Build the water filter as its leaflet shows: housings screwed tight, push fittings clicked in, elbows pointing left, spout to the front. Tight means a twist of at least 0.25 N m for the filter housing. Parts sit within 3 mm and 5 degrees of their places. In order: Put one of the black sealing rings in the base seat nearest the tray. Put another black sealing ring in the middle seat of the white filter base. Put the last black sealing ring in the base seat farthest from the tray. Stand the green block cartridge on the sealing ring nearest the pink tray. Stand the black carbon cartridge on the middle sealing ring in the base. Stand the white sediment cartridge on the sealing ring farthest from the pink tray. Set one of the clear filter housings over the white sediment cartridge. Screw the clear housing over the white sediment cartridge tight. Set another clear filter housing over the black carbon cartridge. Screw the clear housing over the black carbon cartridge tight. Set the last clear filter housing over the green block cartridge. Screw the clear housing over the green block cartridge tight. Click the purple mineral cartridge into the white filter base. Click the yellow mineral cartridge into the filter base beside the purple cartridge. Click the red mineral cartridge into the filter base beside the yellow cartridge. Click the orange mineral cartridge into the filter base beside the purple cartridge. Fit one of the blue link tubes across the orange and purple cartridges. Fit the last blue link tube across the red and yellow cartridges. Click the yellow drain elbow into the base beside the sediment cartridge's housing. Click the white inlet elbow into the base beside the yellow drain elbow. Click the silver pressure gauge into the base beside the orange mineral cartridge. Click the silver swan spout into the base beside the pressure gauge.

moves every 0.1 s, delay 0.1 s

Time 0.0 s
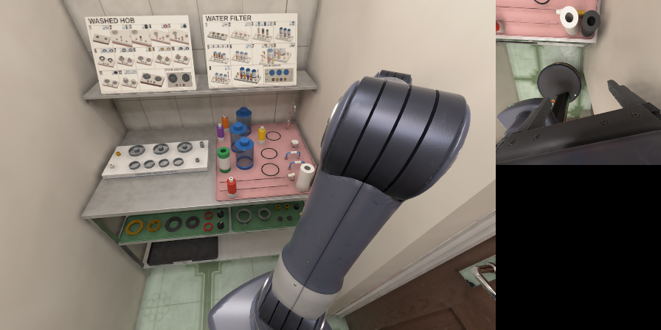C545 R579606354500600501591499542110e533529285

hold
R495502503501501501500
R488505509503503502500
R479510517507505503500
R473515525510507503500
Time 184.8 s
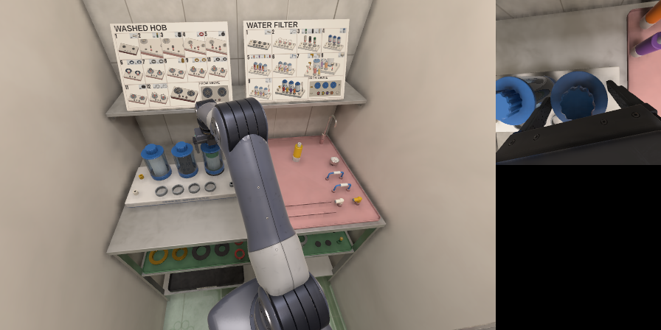C545 R462643418491596525594500534106e497555329

R502508497486492494500
R502509497487493494500
R502510498491495496500
R502510498495497498500
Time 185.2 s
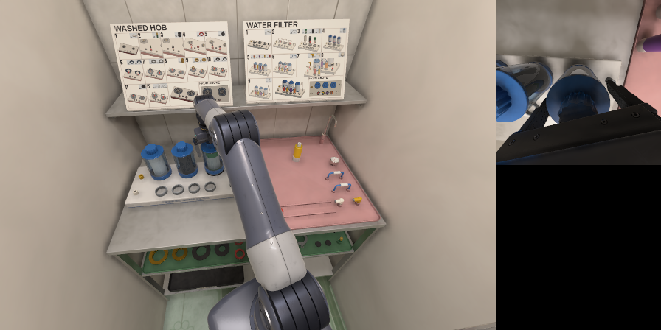C545 R462647417498600504589500545106e494566338

R502507498498499499500
hold
hold
hold
R500499500500506500480
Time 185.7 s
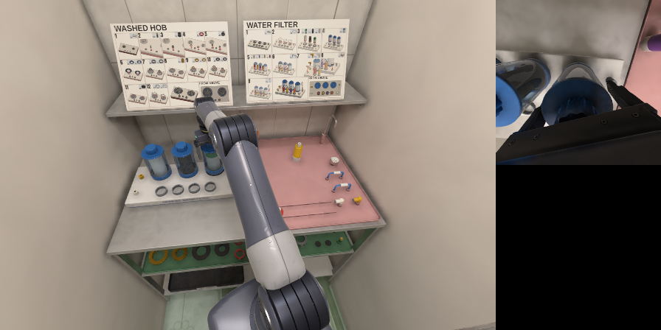C545 R462649416499600501589500546106e494570340

R500499500500515500500
R501499499500529500500
R501499499500541500500
R502499499500547500500
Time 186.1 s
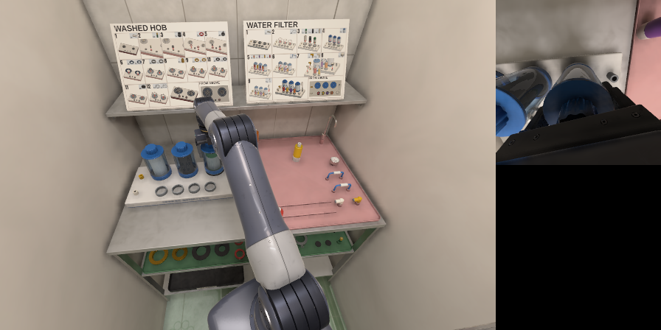C545 R462649416499600501597500524091e494570340

R501499499500547500500
R501499499500548500493
R501499499500547500504
R501499499500547500500
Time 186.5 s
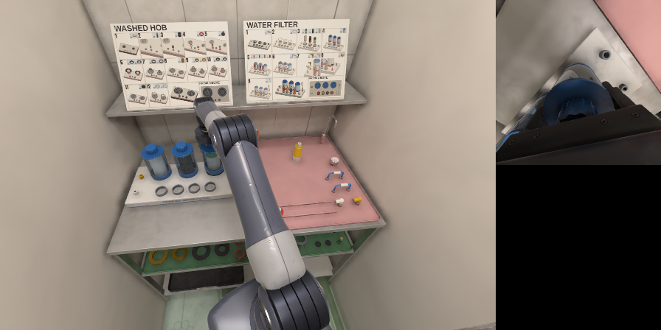C545 R462650416500600501589501454091e493570340

R501499500500547500500
R501499500500548500500
R501499500500548500500
R501499500500548500500
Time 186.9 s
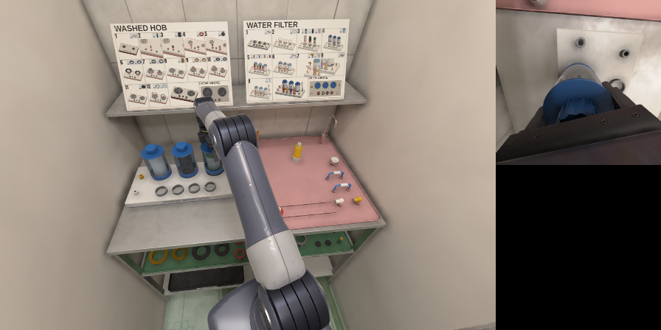C545 R462650416500600501536501407091e493570340

R501499500500548500500
R501499500500547500500
R501499500500547500500
R501499500500547500500
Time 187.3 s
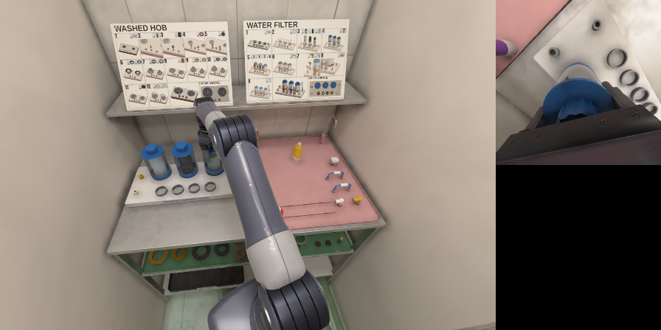C545 R462650416500600501457500410091e493570340

R501499500500544500500
R501499500500528500500
hold
hold
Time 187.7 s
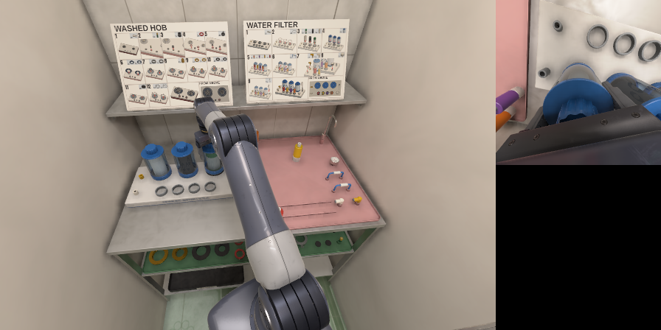C545 R462650416500600501418500442091e493570340

hold
R501499500500493500514
R501499500500484500513
R501499500500468500500
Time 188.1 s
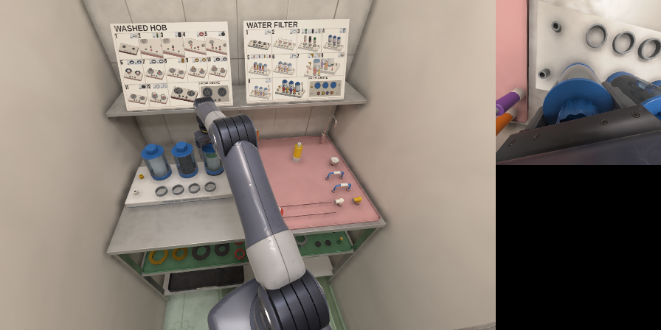C545 R462650416500600501420500440094e493571340

R501499499500453500500
R501499499500447500500
R501499499500446500500
R501499499500446500500
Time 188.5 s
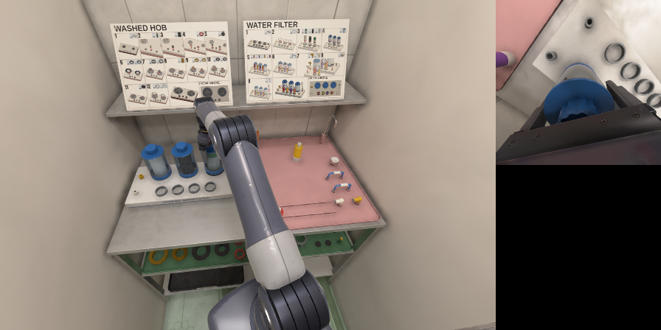C545 R462650416500600501470501405104e493571340

R500499499500447500500
R500499499500446500500
R501499500500446500500
R501499500500447500500
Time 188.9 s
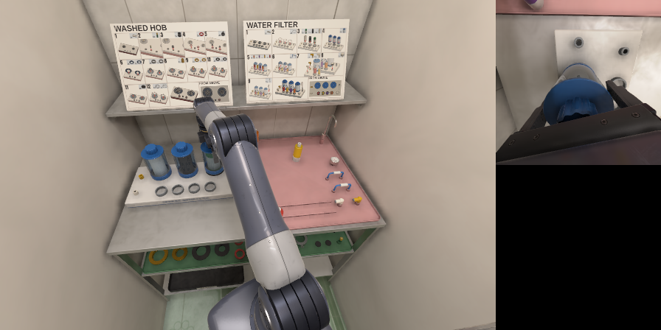C545 R462650416500600501549501413104e493570340

R501500499500446500500
R501500499500446500500
R501499499500446500500
R500499499500446500500
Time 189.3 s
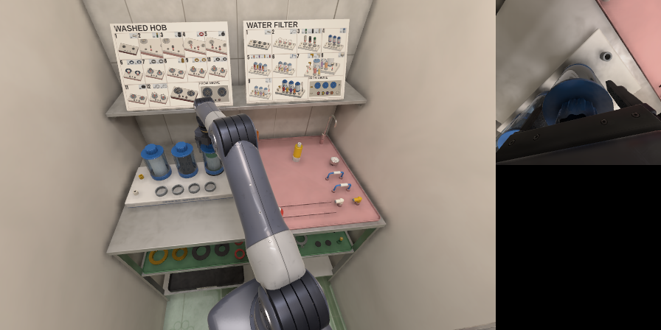C545 R462650416500600501599500487104e493570340

R500499499500446500500
R501499500500446500500
R501499500500447500500
R501499499500446500500
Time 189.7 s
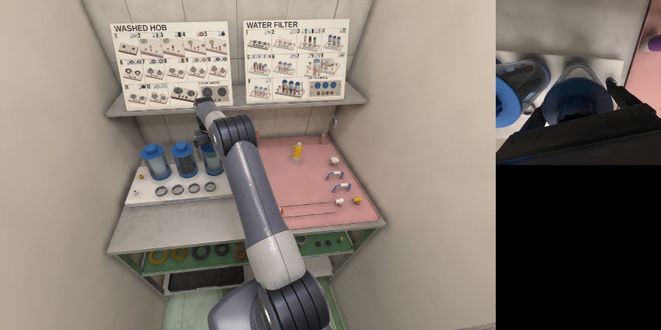C545 R462650417499600501583500555104e494570340

R501499499500446499500
R501499499500447499500
R500500499500446500500
R500499499500447500500
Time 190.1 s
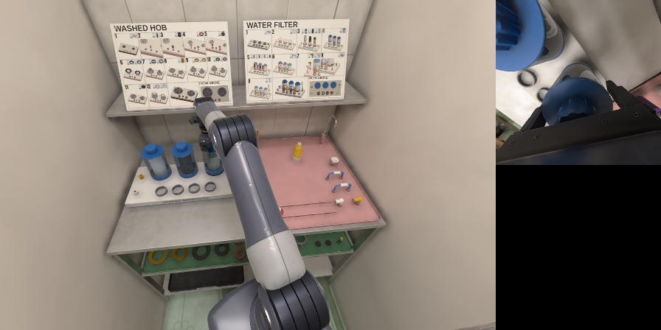C545 R462650416500600501516499599104e493570340

R501499499500446500500
R501499499500446500500
R501499500500446500500
R501499500500446500500
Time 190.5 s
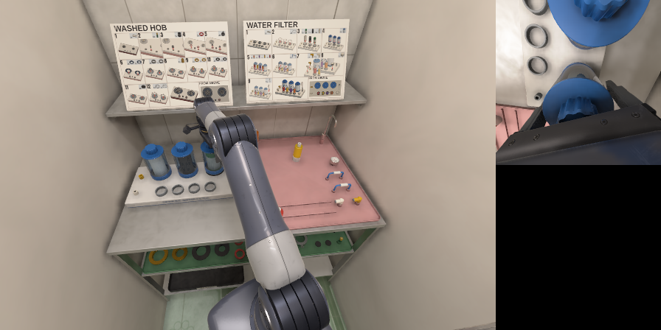C545 R462650416500600501439499579104e493570340

R501500499500446500500
R501499499500446500500
R500499499500450500500
R500499499500470500500
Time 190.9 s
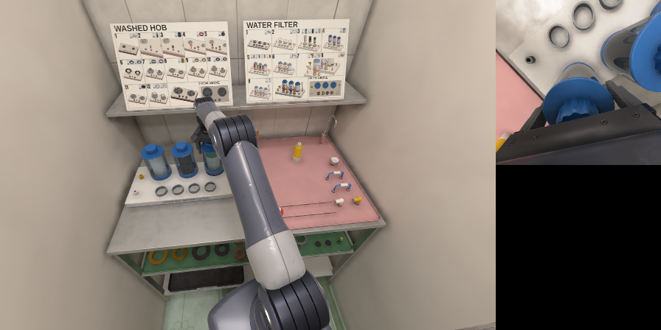C545 R462650416500600501400500509104e493571340

R501499499500490500500
hold
hold
R501499500500507500482
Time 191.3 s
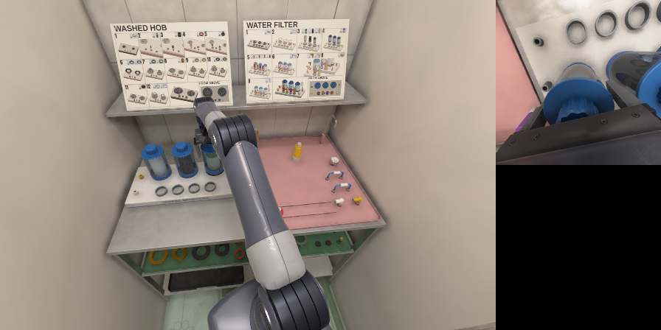C545 R462650416500600501402500482104e493570340

R500499500500516500500
R500500499500532500500
R501500499501546500500
R501500499501552500500
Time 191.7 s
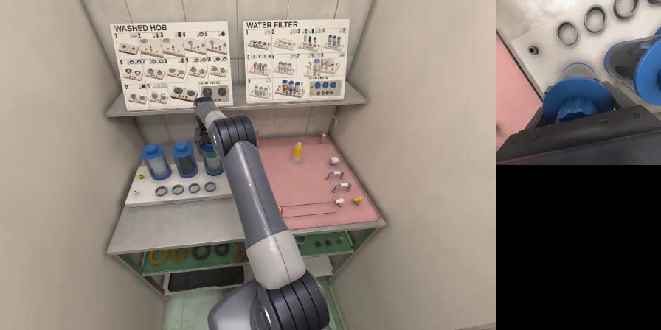C545 R462650417500600500400500509092e493571340

R501500499500554500492
R501500499500555500500
R501500499500554500500
R501500499500554500500
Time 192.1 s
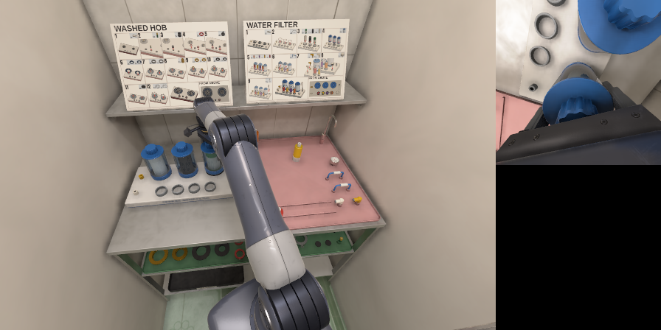C545 R462650416500600501446499584092e493571340

R501500500500554500500
R501500500500554500500
R501500500501553500500
R501500500501554500500
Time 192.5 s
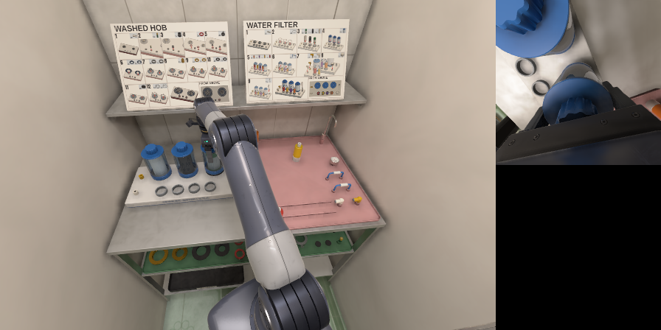C545 R462650416500600500514500599092e493571340

R501500500501554500500
R501500500501554500500
R501500500501554500500
R501500501501554500500
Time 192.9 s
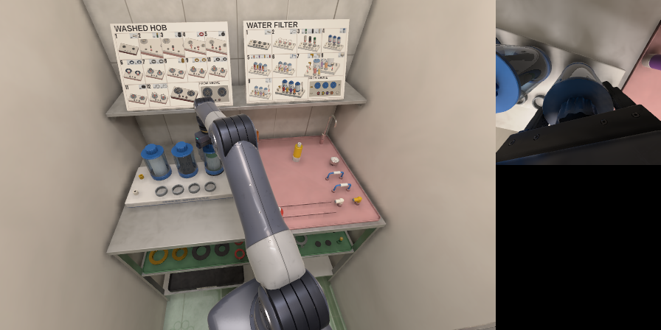C545 R462650416500600500588500548092e493571340

R501500501501553500500
R501500501501553500500
R501500501501554500500
R502500501501554500500
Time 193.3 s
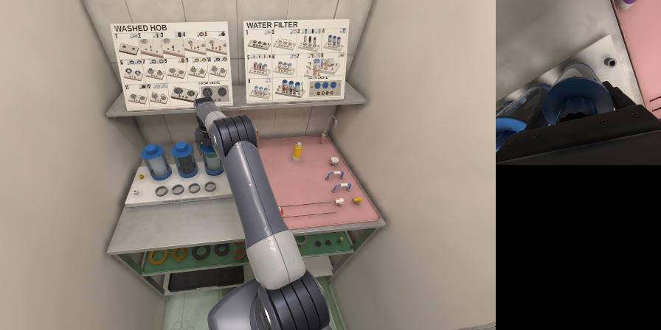C545 R462650416499600500598501479092e493571340

R502500501500554500500
R502500501500554499500
R502500500500553499500
R502500500500553500500
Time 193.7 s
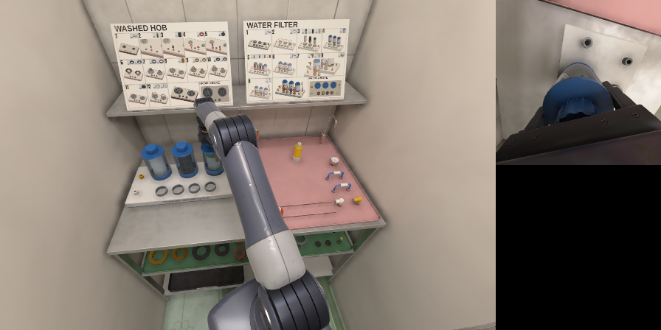C545 R462650417499600501550501414092e493571341

R502500500500554500500
R502500500500553500500
R502500500500553500500
R502500500500554500500
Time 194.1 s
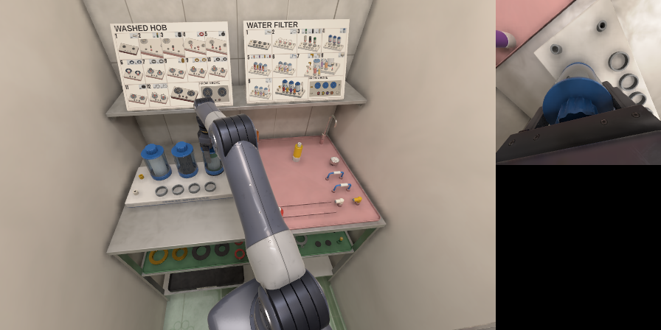C545 R462650416499600501472501404092e493571340

R502500500500551500500
R502500499500531500500
hold
hold
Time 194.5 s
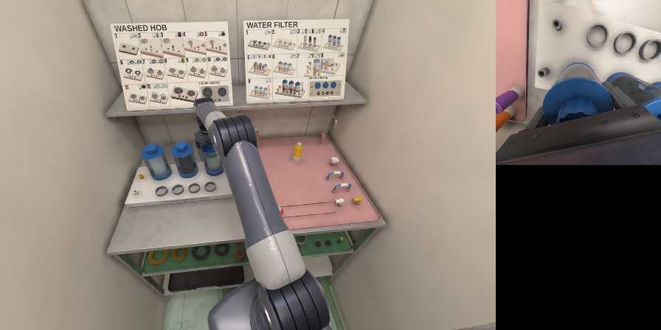C545 R462650417499600501418500443092e493571340

R502500499500500500500
hold
R502500499500499500514
R502500499500493500512
R501499500500484500500
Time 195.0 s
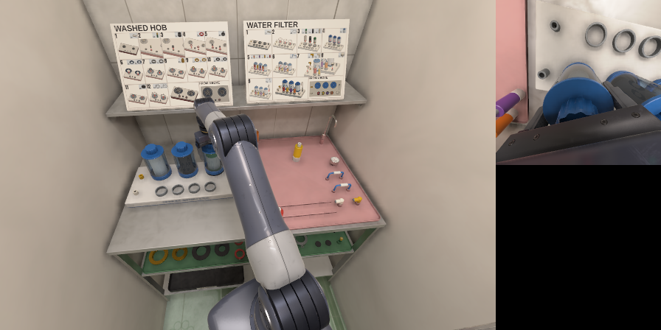C545 R462651416500600501418500443102e493571340

R500498500500468500500
R500499499500454500500
R501499499500448500500
R501499499500446500500
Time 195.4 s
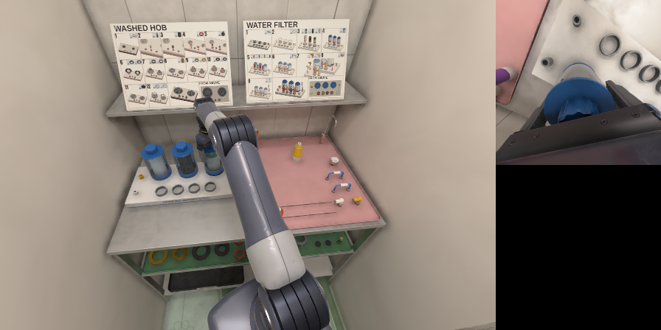C545 R462650417500600501450501413104e493571340

R501499499500446500500
R501499499500446500500
R500499500500446500500
R500499500500446500500
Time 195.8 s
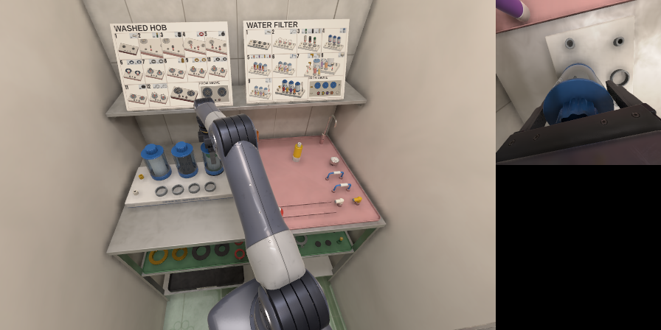C545 R462650416500600501530501405104e493571340

R501500499500446500500
R501500499500446500500
R501499499500447500500
R501499499500446500500
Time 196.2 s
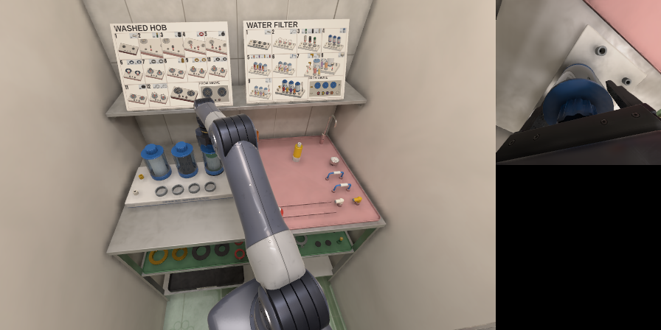C545 R462651417500600501590501457104e493571340

R501499499500447500500
R501499500500447500500
R500499500500446500500
R500499499500446500500
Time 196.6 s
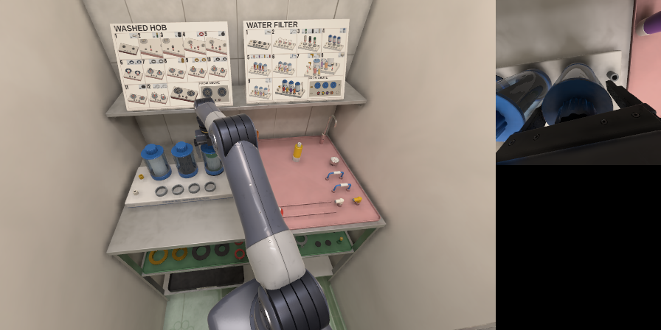C545 R462650417499600501593500537104e493570340

R501499499500447500500
R501499499500446500500
R501499499500446500500
R501499499500447500500
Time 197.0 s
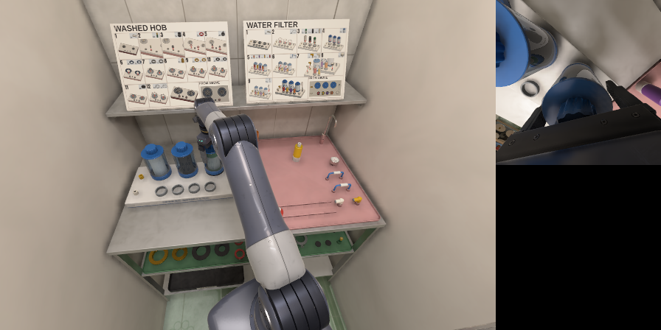C545 R462650416499600501527500596104e493571340

R501499499500446500500
R501500499500446500500
R500500499501446500500
R500499500501446500500
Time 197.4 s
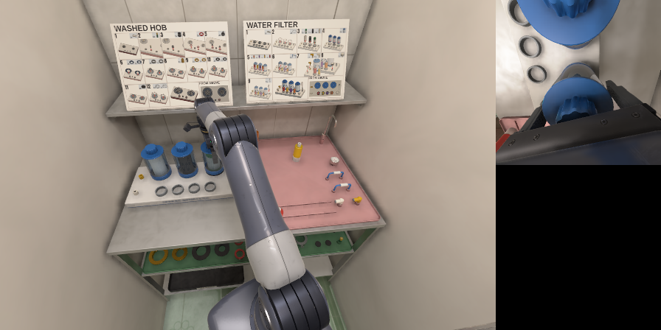C545 R462650416499600500457499590104e493571340

R501499500500447500500
R501499499500447500500
R501499499500447500500
R501499499500450500500
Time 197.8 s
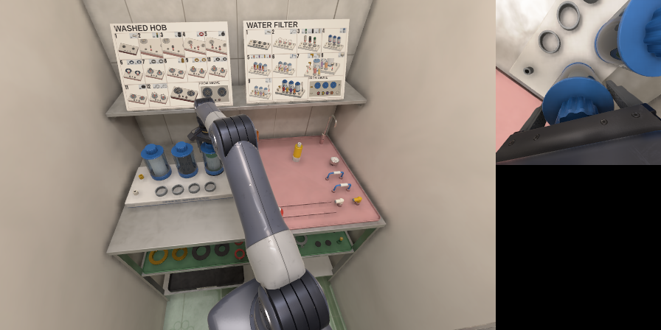C545 R462650416499600501402499520104e493571340

R501500499500469500500
hold
hold
hold
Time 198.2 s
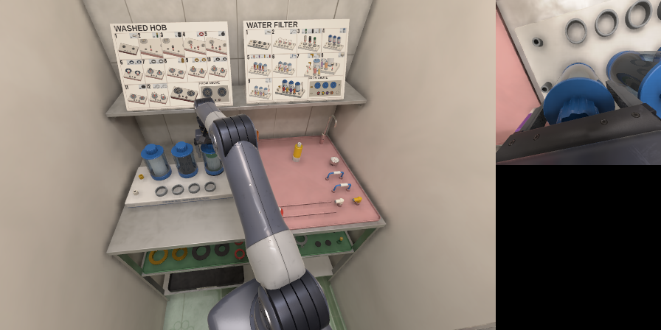C545 R462651416500600500402500482104e493571340

R500499500500507500482
R500499500500516500500
R501499499500531500500
R501499499501546500500
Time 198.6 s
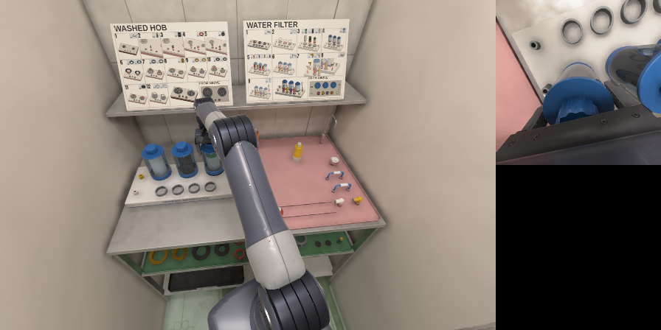C545 R462650417500600500400500500091e493571340

R501499499501553500500
R501499499500553500500
R501499499500554500493
R501499499500554500504
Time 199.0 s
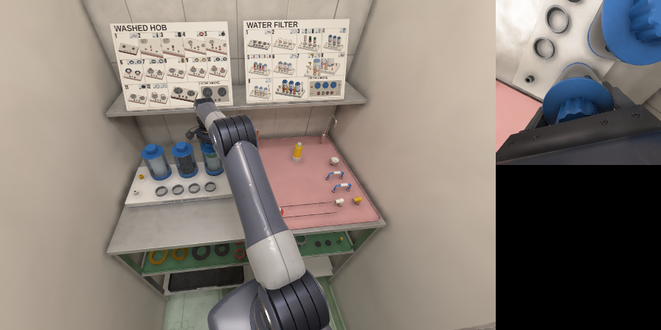C545 R462651416500600501430499571091e493571340

R501499499500554500500
R501499500500554500500
R501499500500553500500
R500499500500554500500
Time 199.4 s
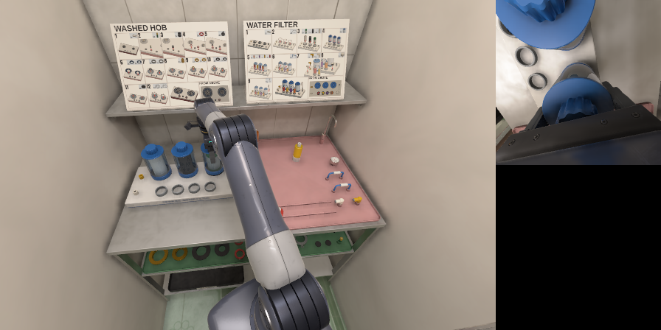C545 R462651416500600501494499600091e493571340

R500499500500554500500
R501499500500553500500
R501499500500554500500
R501499500500554500500
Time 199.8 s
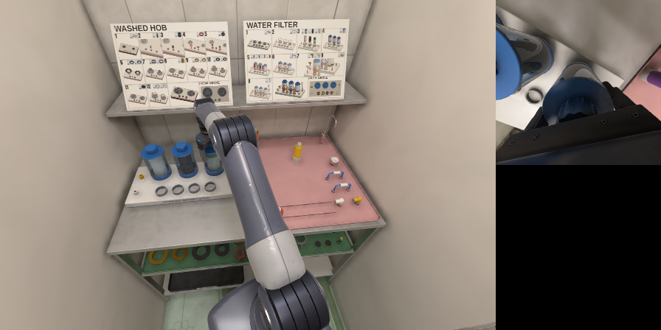C545 R462651416500600501569500572091e493571340

R501499501500553500500
R501499501500553500500
R501499501500553500500
R501499501500554500500
